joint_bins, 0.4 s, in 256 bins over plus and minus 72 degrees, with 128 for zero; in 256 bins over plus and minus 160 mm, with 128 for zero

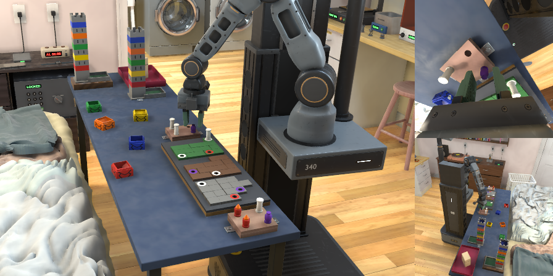R joints 122 23 124 0 33 -97, -134 -317 57, 0 0 -100, 42 91 0, 35. Torso joints 358. Base. Camera 1347 -699 707, -87 25 -42, 27 96 3

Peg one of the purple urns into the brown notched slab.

128 133 128 128 123 128 94 128 128 128 128
